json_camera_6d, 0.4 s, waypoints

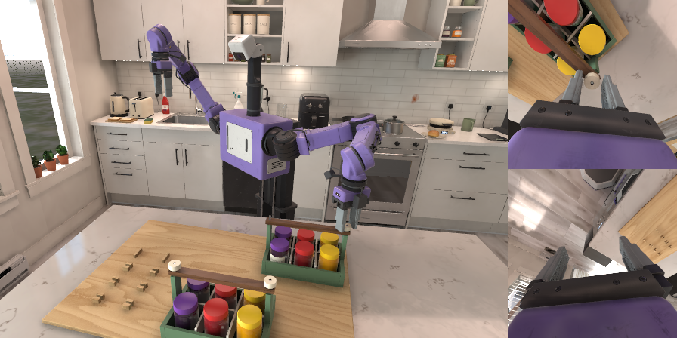R -372 -318 1244, -2 93 36, 61 30 -73, 94. L 274 166 888, -3 93 36, 92 -12 38, 37. Base. Camera 1564, 2 -93 -36
{"right": {"position": [-0.372, -0.318, 1.244], "rotation": [0.792, -0.202, 0.576, 0.609, 0.299, -0.734], "gripper": 0.094}, "left": {"position": [0.274, 0.166, 0.888], "rotation": [-0.398, -0.339, 0.853, 0.917, -0.121, 0.380], "gripper": 0.037}, "base": [0.000, 0.000, 0.000]}

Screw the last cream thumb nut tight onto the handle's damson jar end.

{"right": {"position": [-0.373, -0.318, 1.244], "rotation": [0.792, -0.202, 0.576, 0.609, 0.299, -0.734], "gripper": 0.094}, "left": {"position": [0.261, 0.133, 0.870], "rotation": [-0.512, -0.321, 0.797, 0.859, -0.167, 0.485], "gripper": 0.037}, "base": [0.000, 0.000, 0.000]}
